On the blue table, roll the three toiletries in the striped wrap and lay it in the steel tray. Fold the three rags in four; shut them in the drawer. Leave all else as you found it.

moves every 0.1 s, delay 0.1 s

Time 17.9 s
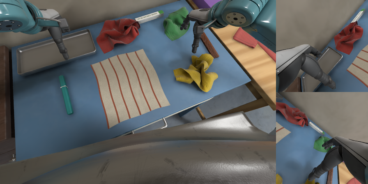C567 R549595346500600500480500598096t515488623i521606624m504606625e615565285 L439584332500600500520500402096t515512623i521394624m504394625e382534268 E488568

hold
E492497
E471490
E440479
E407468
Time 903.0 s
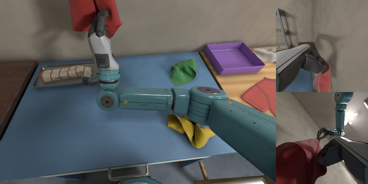C554 R476542343504465594499406466000t516537625i521551626m504554626e547579297 L468492348492566575599500510000t514464626i521450626m504449626e445475268 E494554

Rt500508499m500494500
Rt500506499m500499499
Rt501511496i499492497m500497498
Rt501517494i498488495m501495497
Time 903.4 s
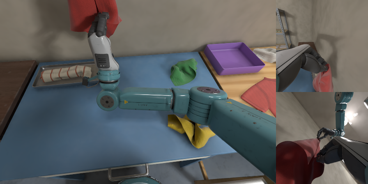C554 R476542343504465594499406466000t515539626i522551626m504549626e547579297 L468492348492566575599500510000t514464626i521450626m504449626e445475268 E494554

Rt501520492i498486494m501494497
hold
hold
Rm500494497
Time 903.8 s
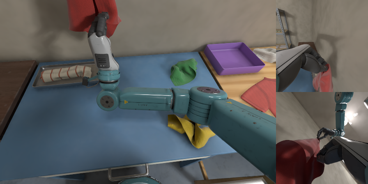C554 R476542343504465594499406466000t515541625i522549625m504549626e547579297 L468492348492566575599500510000t514464626i521450626m504449626e445475268 E494554

hold
R500499499
hold
hold
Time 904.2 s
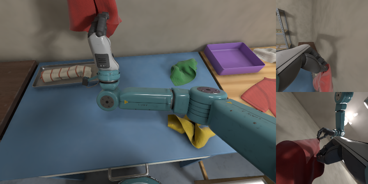C554 R476542343504466594499406466000t515541625i523549625m504549626e547579297 L468492348492566575599500510000t514464626i521450626m504449626e445475268 E494554

hold
hold
hold
hold
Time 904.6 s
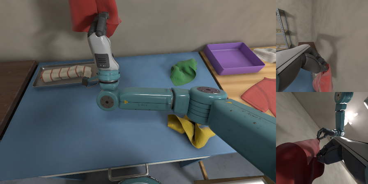C554 R476542343504466594499406466000t515541625i523549625m504549626e548579297 L468492348492566575599500510000t514464626i521450626m504449626e445475268 E494554

hold
hold
hold
hold
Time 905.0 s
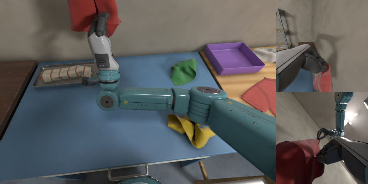C554 R476542343504465594499406466000t515541625i523549625m504549626e548579297 L468492348492566575599500510000t514464626i521450626m504449626e445475268 E494554

hold
hold
hold
R502500499498500500500 L500502500499501503500
R505500499496499499500 L499504500498503506500
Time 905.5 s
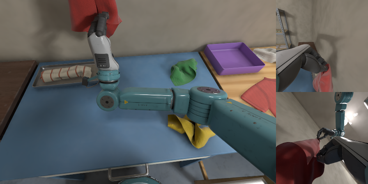C554 R476542343504466594499406466000t515541625i523549625m504549626e548579297 L468492348492566575599500510000t514464626i521450626m504449626e445475268 E494554

R509500500495498499500 L499506499496505509500
R511499500494497500500 L498507498494506511500
R512499500492497500500 L498508498493506512500
R512499500492497500500 L498508498494506512500
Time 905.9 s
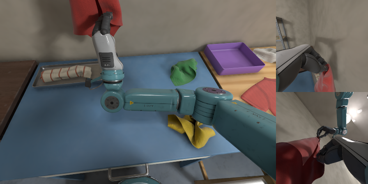C554 R479542343501472596499404472000t515541625i523549625m504549626e552580297 L467494348489569572599513504000t514464626i521450626m504449626e444475268 E494554

R512500500493498499500 L498508499494507513500
R512500500493498499500 L498509499494507513500
R512500500493497499500e516499501 L499509498494506512500
R512499500493497500500e516498501 L499509498493506512500
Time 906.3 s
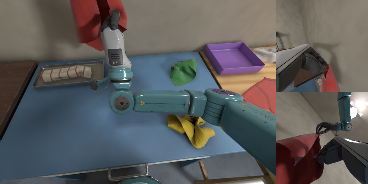C554 R484543343497484599499401484000t515541625i523549625m504549626e559581296 L466498347482572567595531492000t514464626i521450626m504449626e443474268 E494554

R512499500493497500500t502518493e515499500 L499508498493506513500
R512500500492498500500 L498508498494507513500e494502503
R512500500492498499500 L499509498494507512500e492503504
R511499500493497499500 L498510499494507512500
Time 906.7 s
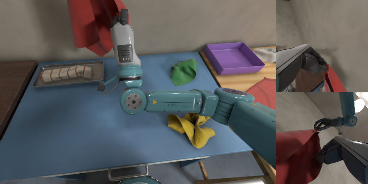C554 R489543343493495600499400495000t515541625i523549625m504549626e566581296 L465502346474574562586547480000t514464626i521450626m504449626e441474268 E494554

R512499500493497500500 L498509499494506513500
R512499500493497500500 L499509498493506513500
R512500500492497499500 L499509498493507512500e495501502
R512500500492498499500 L498509498494507512500e492504505
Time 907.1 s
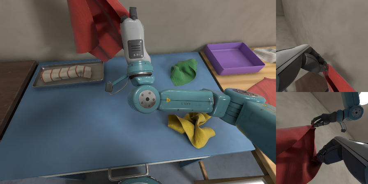C554 R494543343489506599498400505000t515541625i523549625m504549626e572580296 L464506345466574558574559467000t514464626i521450626m504449626e440475268 E494554

R511499500493498500500 L498509498494506512500e494503504
R511500500493497500500 L499509498494506512500
R512499500493497500500 L499509498494507513500
R512499500492498499500 L499510498494507512500e493503502
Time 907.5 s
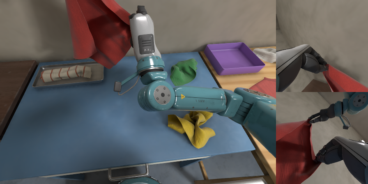C554 R499543343485517597497401516000t515541625i523549625m504549626e578579295 L463510344458572555558568455000t514464626i521450626m504449626e438476269 E494554

R511499500492498499500 L498512497494509508500e483505505
R510499500492497498500 L497513496495512503500e475505503
R509498499491497498500 L498513495496514500500e469506501
R508499498491498497500 L498514494496515499500e467510502
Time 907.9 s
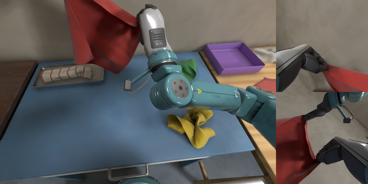C554 R503543342481528594494404527000t515541625i523549625m504549626e584577294 L462515343457571555542570443000t514464626i521450626m504449626e431477270 E494554

R508498499491498498500 L498515495496515499500e467510500
R509498498491498498500 L498514495496515499500e470508497
R509498498492498497500 L498514494496515499500e471508495
R509498499492498497500 L498515494496515499500e471508493
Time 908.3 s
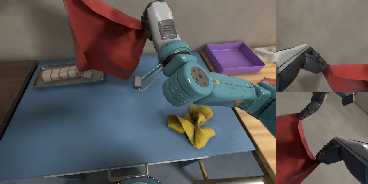C554 R507543341479541589490409540000t515542625i523549625m504549626e588573295 L462521341470575559529566431000t514464626i521450625m504449626e418481270 E494554

R509499499491498498500 L497515495496515499500e472510493
R509499499491498498500 L497514496496515499500e472511492
R509498498491497497500 L498514495496515499500
R508498499491497497500 L498515495496515499500
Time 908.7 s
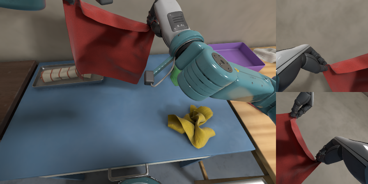C554 R511543341478553582485415551000t515542625i523549625m504550626e592569295 L462527339484579560513562422000t514464626i521450625m504449626e406485267 E494554

R508498499491498498500 L498515495496515499500
R508499499491498498500 L498515495496515499500
R509499499491498497500 L498514495496515499500
R509498499492498497500 L498515496496515499500
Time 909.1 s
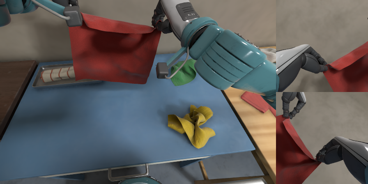C554 R514543340477564573480423561000t515542624i523549625m504550626e596565296 L462533336498582557496557418000t514464626i521450625m504449626e394492264 E494554

R509498499492498498500e511486499 L497515496496515499500e478517488
R509499499491498498500 L497514496496515499500e481515487
R507499499493498498500 L498510496497512499500
R505499499495498498500 L499508498498508500500
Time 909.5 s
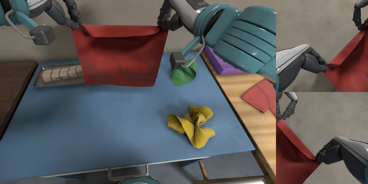C554 R518543339477573564475432569000t515542624i523549625m504550626e600559295 L461540335511585551478552418000t514464626i521450625m504449626e384499259 E494554

R503500500497499499500 L499505499499504500500
hold
R500500500 L500500500
hold
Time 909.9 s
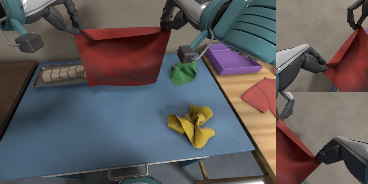C554 R519543339477577560473436572000t515542624i523549625m504550626e601558295 L461542334515586549472551419000t514464626i521450625m504449626e382502258 E494554

hold
hold
hold
hold
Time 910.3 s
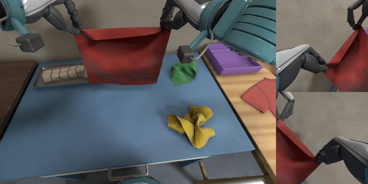C554 R519543339477577560473436572000t515542624i523549625m504550626e601558295 L461542334515586549472551419000t514464626i521450625m504449626e382502258 E494554

hold
hold
hold
hold
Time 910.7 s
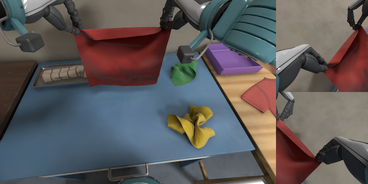C554 R519543339477577560473436572000t515542624i523549625m504550626e601558295 L461542334515586549472551419000t514464626i521450625m504449626e382502258 E494554

hold
hold
hold
hold
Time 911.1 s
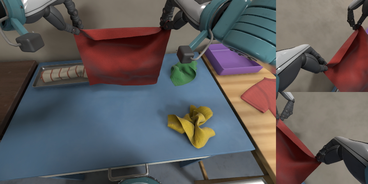C554 R519543339477577560473436572000t515542624i523549625m504550626e601558295 L461542334515586549472551419000t514464626i521450625m504449626e382502258 E494554

hold
hold
hold
hold
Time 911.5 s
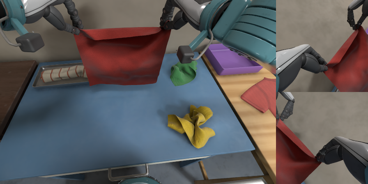C554 R519543339477577560473436572000t515542624i523549625m504550626e601558295 L461542334515586549472551419000t514464626i521450625m504449626e382502258 E494554

hold
hold
hold
hold
B496503500
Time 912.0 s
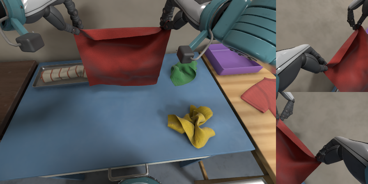C554 R519543339477577560473436572000t515542624i523549625m504550626e601558295 L461542334515586549472551419000t514464626i521450625m504449626e382502258 E494554

B488509500
B477515500
B466522500
B457527500
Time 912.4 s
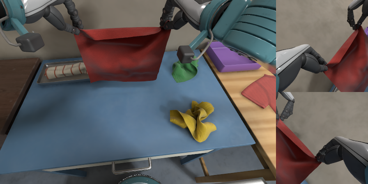C554 R519543338477577560473436572000t515542624i523549625m504550626e602557297 L461542334515586549472551419000t514464626i521450625m504449626e383502260 E494554

B452531501
B449533501
B448534500
B449533500
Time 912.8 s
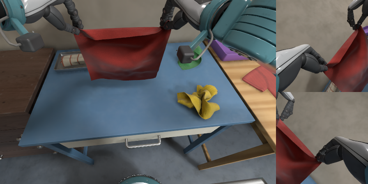C554 R519543339477577560473436572000t515542624i523549625m504550626e603558298 L461542334515586549472551419000t514464626i521450625m504449626e383502261 E494554

B454530500
B461526500
B469520500
B479513501
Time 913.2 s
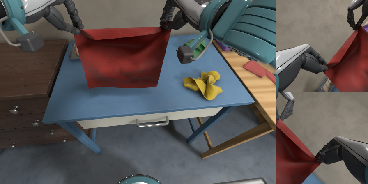C554 R519543339477577560473436572000t515542624i523549625m504550626e602558297 L461542334515586549472551419000t514464626i521450625m504449626e383502260 E494554

B490506501
hold
hold
hold
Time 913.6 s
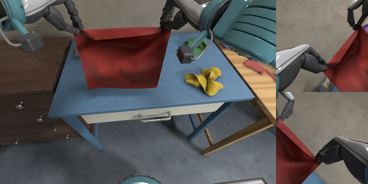C554 R519543338477577560473436572000t515542624i523549625m504550626e601558295 L461542334515586549472551419000t514464626i521450625m504449626e382502258 E494554

hold
hold
hold
hold
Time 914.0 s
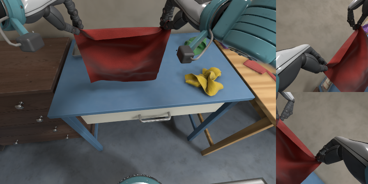C554 R519543338477577560473436572000t515542624i523549625m504550626e601558295 L461542334515586549472551419000t514464626i521450625m504449626e382502258 E494554

hold
hold
R500500500
hold
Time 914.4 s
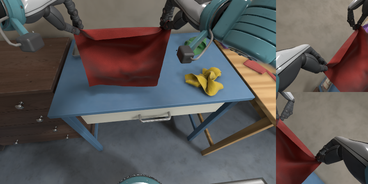C554 R519543339477577560473436572000t515542624i523549625m504550626e601558295 L461542334515586549472551419000t514464626i521450625m504449626e382502258 E494554

hold
hold
hold
hold
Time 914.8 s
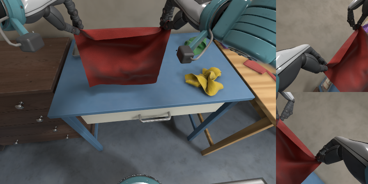C554 R519543338477577560473436572000t515542624i523549625m504550626e601558295 L461542334515586549472551419000t514464626i521450625m504449626e382502258 E494554

hold
hold
hold
hold
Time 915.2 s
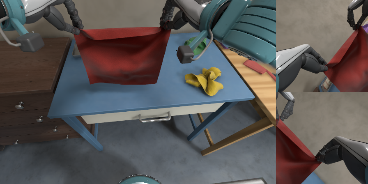C554 R519543338477577560473436572000t515542624i523549625m504550626e601558295 L461542334515586549472551419000t514464626i521450625m504449626e382502258 E494554

hold
hold
hold
hold
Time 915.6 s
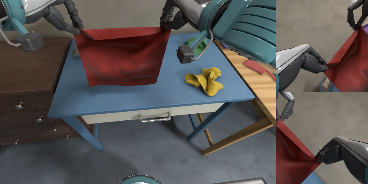C554 R519543338477577560473436572000t515542624i523549625m504550626e601558295 L461542334515586549472551419000t514464626i521450625m504449626e382502258 E494554

hold
hold
hold
hold
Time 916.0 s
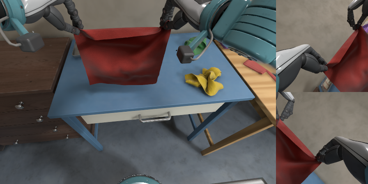C554 R519543338477577560473436572000t515542624i523549625m504550626e601558295 L461542334515586549472551419000t514464626i521450625m504449626e382502258 E494554

hold
hold
hold
hold
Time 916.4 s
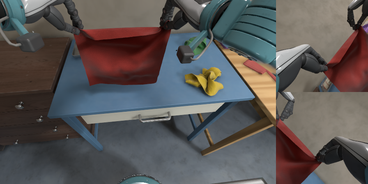C554 R519543338477577560473436572000t515542624i523549625m504550626e601558295 L461542334515586549472551419000t514464626i521450625m504449626e382502258 E494554

hold
R501502500499500500500 L501503500499500500500
R502505500498500499500 L502507500498500500500
R504508500497500498500 L504512500497501501500
R505510500496500498500 L505515500496501501500
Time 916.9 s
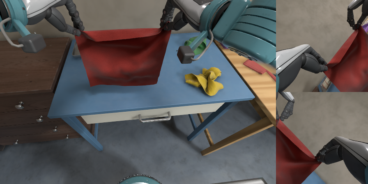C554 R519544338478577559473437573000t515542624i523549625m504550626e601558295 L461543334515587548472550418000t514464626i521450625m504449626e382502259 E494554

R505511500495500498500 L505516500496501501500
R505511501495500498500 L504516500496500501500
R505511501495501498500 L504516499496500502500
R505510500495501498500 L505516499495501502500
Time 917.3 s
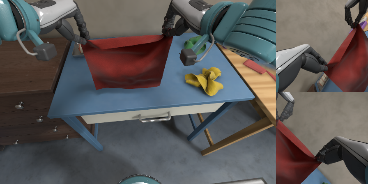C554 R522548338480582554471443577000t515542624i523549625m504550626e603558293 L463550334514589542471545416000t514464626i521450625m504449626e384503262 E494554

R505511500495500498500 L505516500495501501500e507498508
R505511501496500498500 L505515501496501501500
R503512503497500499500 L503515503
R501514506 L500516506499500500500
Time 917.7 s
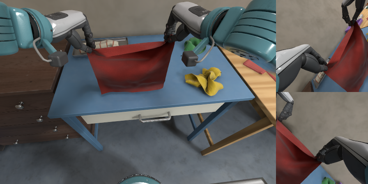C554 R524553338482586548470449580000t515542624i523549625m504550626e605559292 L466557333513592536469539413000t514464626i521450625m504449626e387503266 E494554

R500514509 L499515508
R500514510 L499513509
R499513510 L499512511
R499512511501500500500 L499512512
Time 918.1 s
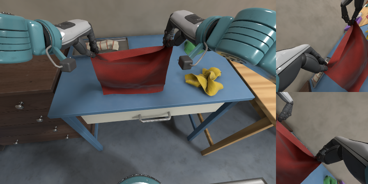C554 R524559342482587547470450581000t515542624i523549625m504550626e605562290 L466563336513593535469538413000t514464626i521450625m504449626e387507270 E494554

R499512512 L498512512
R499512512 L498512512
R499511512501500501500 L499512512
R499512512 L499512512e505503507
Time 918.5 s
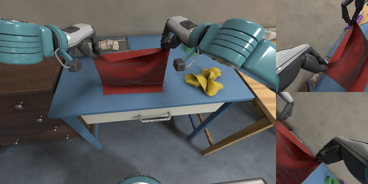C554 R523564347482586548470449581000t515542624i523549625m504550626e605565289 L465569342513593535469538413000t514464626i521450625m504449626e388511273 E494554

R500512512501500500500 L499512512e505504507
R499512512501500500500 L498511512
R499512512 L498512512
R499511512501500500500 L498511512
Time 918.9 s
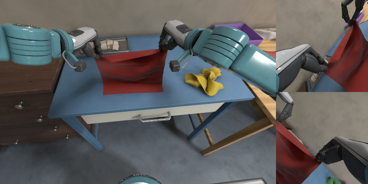C554 R523569352482585549470448580000t515542624i523549625m504550626e605567288 L465574347513593535469538413000t514464626i521450625m504449626e390513276 E494554

R499511512e499502499 L499512512
R499512512501500500500e499503500 L499512512
R499512512e498504499 L499512512
R499513512501500501500e497506499 L498512512
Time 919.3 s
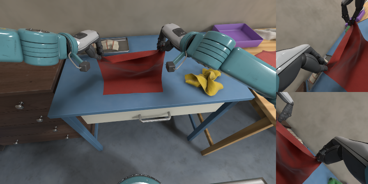C554 R522574357482585550470447579000t515542624i523549625m504550626e604569288 L464579352513593535469538413000t514464626i521450625m504449626e392517279 E494554

R499511512 L498511512
R499512512 L498512512
R499512512501500500500 L499512512
R499512512 L499512512
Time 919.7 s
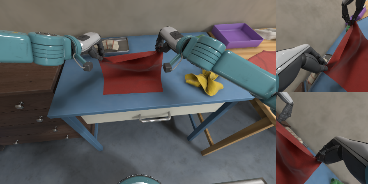C554 R522579362481584550471446579000t515542624i523549625m504550626e602571287 L464584357513593535469538413000t514464626i521450625m504449626e393520281 E494554

R500512512 L499512512
R500512512501500500500 L498512512
R499512512 L498511512
R499511511 L499511512
